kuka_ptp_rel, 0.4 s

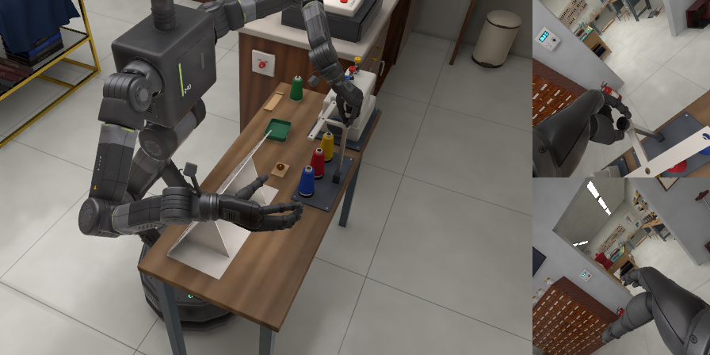R joints 12 48 19 109 -94 45 -121, 502 -353 486, 46 88 -7, 89 -46 6, 96, tips 15 -12 123, 21 106 124, 4 106 125, -13 107 122, -28 104 102. L joints 106 52 -115 113 -124 55 -111, 502 207 289, 4 1 -100, -99 10 -4, 5, tips 1 -32 125, 30 -59 126, 7 -45 69, -10 -42 62, -22 -41 56. Torso joints 386. Base. Camera 748 -1006 1240, -28 64 -71, 91 42 3

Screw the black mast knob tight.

L: GRIP(17.6)
L: SET_thumb({thumb_x 11.7, thumb_y 9.4, thumb_z 0.1})
L: SET_index({index_x -11.1, index_y -10.0, index_z 0.2})
